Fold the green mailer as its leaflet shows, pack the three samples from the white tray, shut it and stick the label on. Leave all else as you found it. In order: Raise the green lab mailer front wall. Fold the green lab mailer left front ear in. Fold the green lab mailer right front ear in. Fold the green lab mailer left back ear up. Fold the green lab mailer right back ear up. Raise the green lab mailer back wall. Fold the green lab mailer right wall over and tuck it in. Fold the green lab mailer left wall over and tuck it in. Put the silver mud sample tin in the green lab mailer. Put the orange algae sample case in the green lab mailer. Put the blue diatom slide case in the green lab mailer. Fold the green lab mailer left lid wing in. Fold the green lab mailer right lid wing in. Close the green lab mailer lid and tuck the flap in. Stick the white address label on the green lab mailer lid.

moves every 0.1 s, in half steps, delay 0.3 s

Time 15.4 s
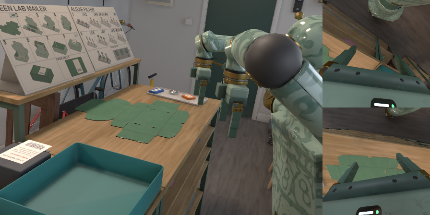C518 R546586551500600501503501400110e613534575 L554578459500600501503501400110e550518386

hold
R502494500e505480493 L502494500e506490501
R504482499e510442481 L504482499e518468500
R504464499500500502500e512414473 L504466499500500502500e529448500
R504450499e512406471 L506452499e533440501
R504446501e508412474 L504446499e531442499
R502450500e506424480 L500448500e527446500
R500456500e501436487 L500456500e521452502
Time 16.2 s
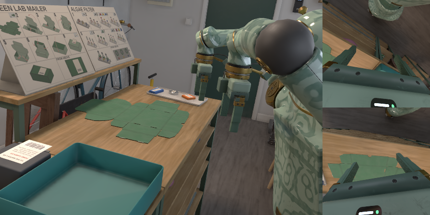C518 R546581551499600501503501400110e615524571 L555573459499600501503501400110e554512386

R500458500e500440490 L502458500e517456502
R500456500e500440490 L500456500e516456500
R500456500e500442492 L500456500e516456500
R500458500e498444492 L500458500e515458501
R500462500e496444491 L498460498e513458501
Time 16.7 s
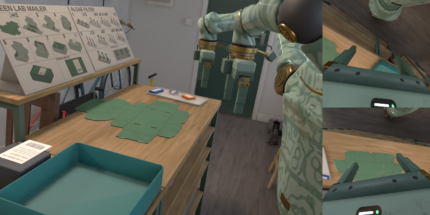C518 R546567551499600501504501400110e616501566 L555558459499600501503501400110e561496386

R498470500500500500500e493450495 L498470498e509462502
R498482498e493466495 L498484498500500498500e504476501
L498496500
R500502500
hold
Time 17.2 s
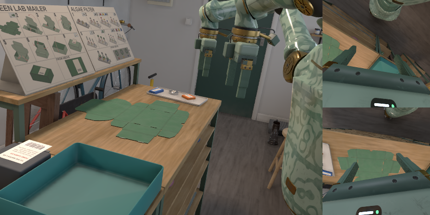C518 R546559551499600501504501400110e615489564 L555550459499600501503501400110e564487387

hold
hold
B501498498
B502491494
B505482489
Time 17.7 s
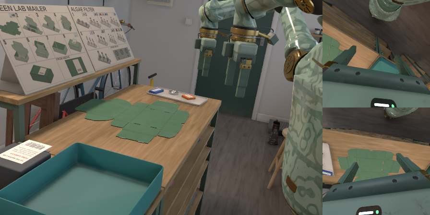C518 R546559551499600501504501400110e615488564 L554550459500600501503501400110e564486387

B507473483
B509464477
B510456472
B512451468
B513446464
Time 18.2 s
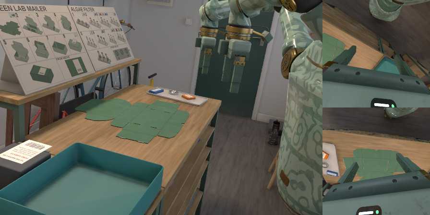C518 R547559563499600501500501400110e616487571 L552550470500600501499501400110e560486396

B514442462
B514439461
B514439461
B514439461
B514442462
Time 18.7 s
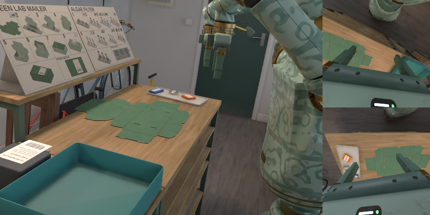C518 R557559606500600501486501401110e628488606 L550550514500600501485501401110e546486441

B513446465
B512451468
R501496496 B510457472
B509465477
B507473483
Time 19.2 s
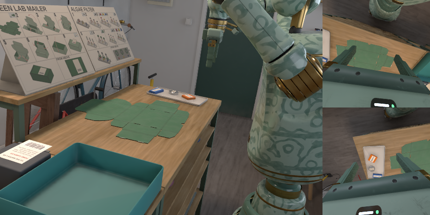C518 R571559642500600501474501404110e640488631 L552550552500600501473501404110e541486476

B505482488
B502491494
hold
hold
hold
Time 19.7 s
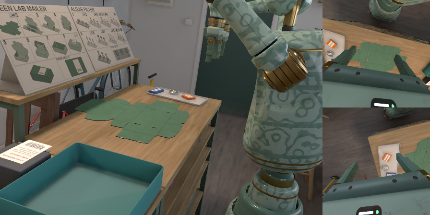C518 R581559662500600501467500406110e650487648 L556550573500600500467500406110e539486501

hold
hold
hold
hold
hold
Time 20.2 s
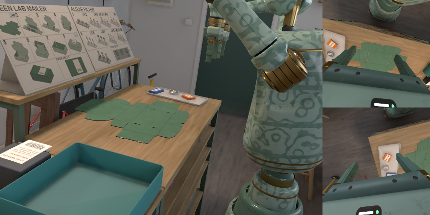C518 R581559661500600501467501406110e650487648 L556550573500600501467501406110e539486502

R500500502498500502500
R504504507497498505500
R505510515493498508500
R507516521490496510500
R505524523489494513500e531558530
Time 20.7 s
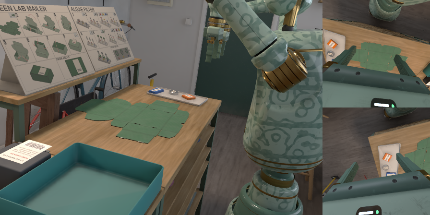C518 R581559662499600500467500406110e651488649 L556550572500600501467501406110e539486502

R501534524485490518500e535576535
R495544522484486520500e529588537
R485554514482482520500e519602539
R472564502480476521500e503614540
R454572488480470523500e484614536
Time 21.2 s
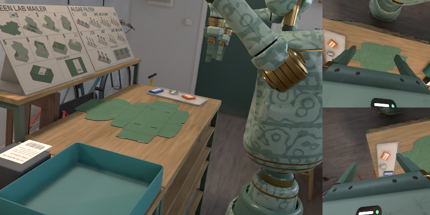C518 R582567668485598487476484404110e659505657 L556550573500600501467501406110e539486502

R436576471483462524500e464614533
R418572455487456523500e441616528
R402562438491450523500e415608523
R394554421495446522500e399590514
R388538410501442522500e384566505
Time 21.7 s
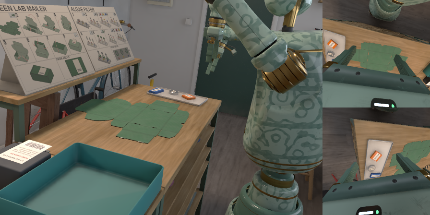C518 R571584665474590466506466406110e656529665 L556550573500600501467501406110e539486502

R388526402505440521500e378548496
R391512397509438523500e374528487
R402500399515440521500e377510480
R413492405518444518500e386496474
R426488414520448516500e397484470
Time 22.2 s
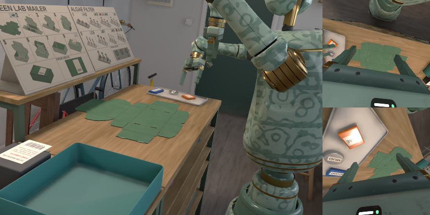C518 R542596643480585451558470424110e628551668 L556550573500600501467501406110e539486502

R438484426520454514500e411478469
R451484437520462514500e426476469
R462486451519468510500e445478473
R474486465514476509500e458478479
R485490477510486506500e475484487
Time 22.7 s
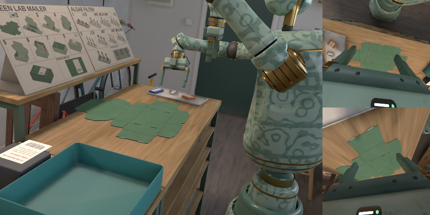C518 R520593618490591460592493461110e595549659 L556550572500600501467501406110e539486502

R493494489505494503500
hold
R500500500
hold
hold
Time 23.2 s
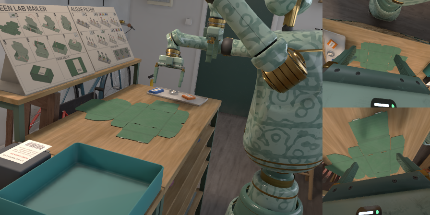C518 R516591613491594466596500473110e589545655 L556550573500600501467501406110e539486502

R491504488 L494520493500516500500
R480512476 L489542486502532498494
R475516471 L485552481502538498500
R475516471500500500494 L484550481502538498485
R477514472 L486548483502540498500
R477514470498500500496 L488550482502540498488
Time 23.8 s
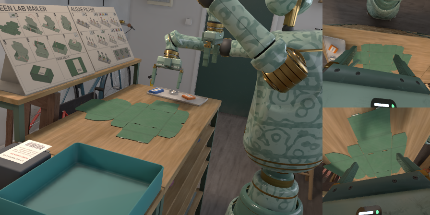C518 R513593610491594466596500473110e586546653 L554556571501600501453502412104e535490501

R477514468 L486550483502538498500
R477516470500500500496 L486550483500538498488
R477516472 L486550483500538498500
R477514472500500500496 L488550482502538500488
R477514470 L486548483502538498500
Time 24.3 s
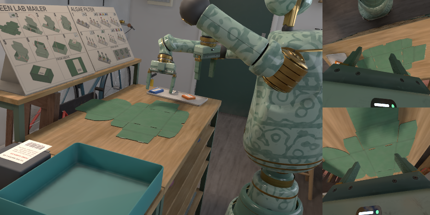C518 R506598601491593465596499473096e578549646 L550571566504600501423504436067e524505497

R477516470500500502496 L486548483502538498488
R478516474 L486550483502538498500
R478514476500500500496 L488550482502538500488
R481516478 L486550483502538500500
R483518477500500500496 L486550483502538498487
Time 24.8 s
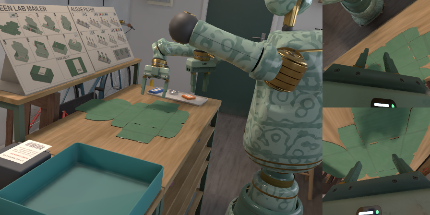C518 R500602594491593465596499473088e572552639 L545584561506600501406506467043e518520493

R485518481 L486552483500538498500
R488518484 L486556483500538498490
R491520488 L486558485502536498500
R491522488 L488558484502532500493e498564482
R491520488 L491558486502530500500e500560484
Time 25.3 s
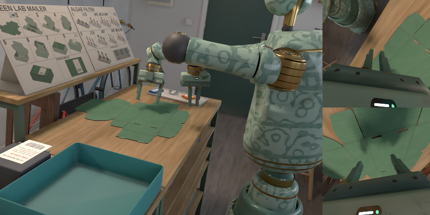C518 R495607589492593465596499473080e568554632 L541599557507600499400508501007e515534489

R493518489 L491556488502526500500
R496512493 L494538493500518500500
L497516497500508500500
L500504500
hold
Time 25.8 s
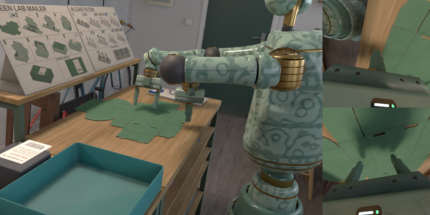C518 R493613586492593465596499473080e566557628 L538613553508600498404508526000e515548485

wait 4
L502498500
R502496500
L502498500
R500498500
hold
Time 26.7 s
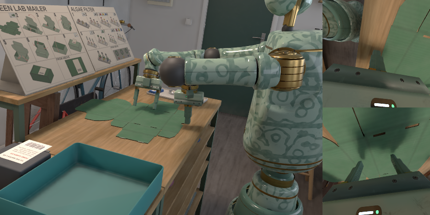C518 R493612586492593465596499473080e566557628 L538614553508600498404508527000e515548485

R500500500
R500506500 L500508500
R500514500 L500520500
R498518500500502502500 L498526498
R498518500 L498522498
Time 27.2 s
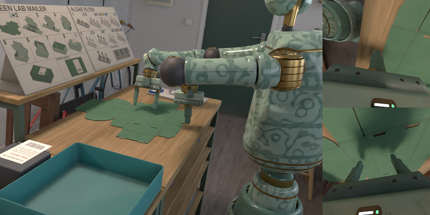C518 R493613586491593465596499473080e566557627 L538614553508600498404508527000e515549485

R498518500 L500514500
R498516498 L500504500
R500510498
R502508500502500500500
hold
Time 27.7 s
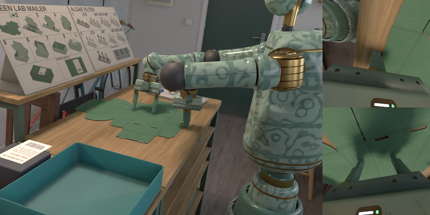C518 R492617587490593466596500472080e566559627 L538619553508600498404508527000e516552485

hold
hold
L500504500
L500508500
R500500500500500500500 L500500500
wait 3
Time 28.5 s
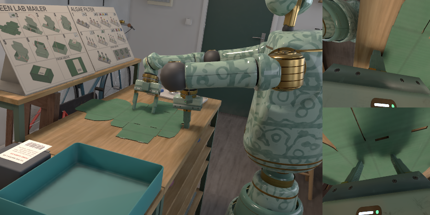C518 R492617587490594466596500472080e566559626 L538619553508600498404508527000e516552485

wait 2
R500508500 L492500502500500498510
R500514500 L483500506500498498506
L481502506
L485502505
hold
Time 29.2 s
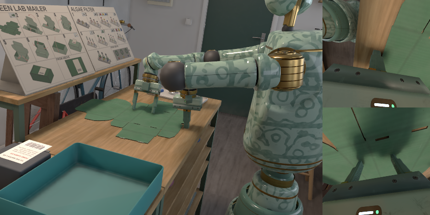C518 R492617587490594466596500472080e566559626 L538619553509600498404509527005e516552485

hold
L490494502
L490484502
R502516500 L491474504
L489468505
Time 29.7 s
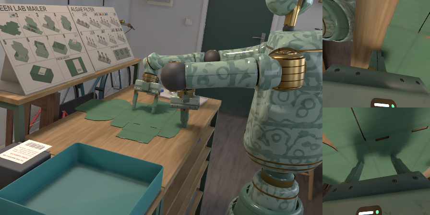C518 R492617587490594466596501472080e566559626 L536619554510599498404510526000e516552485

L483464508
L477462509
L472462510
L466464512
L460470513
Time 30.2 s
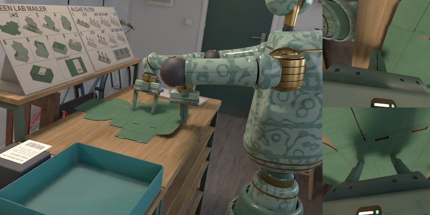C518 R492617587490594466596501472080e566559626 L534612554510599497404511526000e515546485

L456476516
L452484517
L451490517
L448500516
L448504516
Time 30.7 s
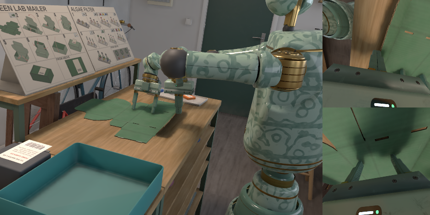C518 R492617587489594466596501472079e566559626 L527604556510599497404511526000e515542486

L448508516
L448512516
L452518515
L456520512
L461524511
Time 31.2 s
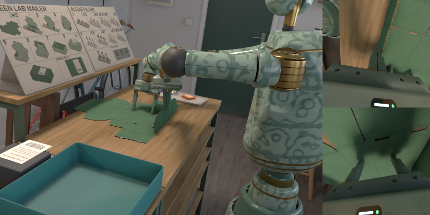C518 R492617587490594466596501472079e566559626 L515603560510599498404510526001e515542489

L467530509
L473534508
L475538508
L480540504
L484540503
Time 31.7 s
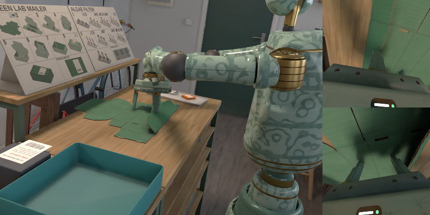C518 R492617587490594466596501472078e566559626 L506608562511599498404511527000e517546494

L488538503
hold
hold
L498512500
L515476495
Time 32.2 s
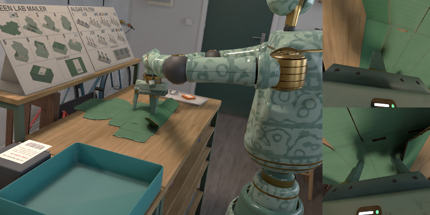C518 R492617587490594466596501472079e566560626 L503611563510600498404510526000e517549496

L532442489
L552428478
L560436464
L561460441500500502500
L558478421501500504519
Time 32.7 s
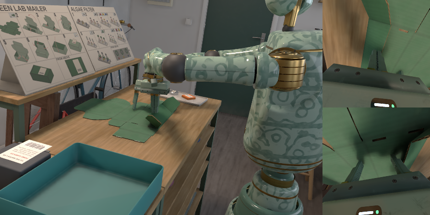C518 R492617587490594466596500472079e566560626 L507605562509600498404509526002e516543491

L555492408501500506500
L555498406501500504523
L553500408501500504500
L547498416501500504519
L531500444
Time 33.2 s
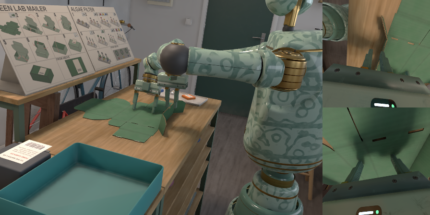C518 R492617587490594466596500472079e566559626 L522597544504600500404504526035e514537470

L516500472
hold
hold
hold
hold
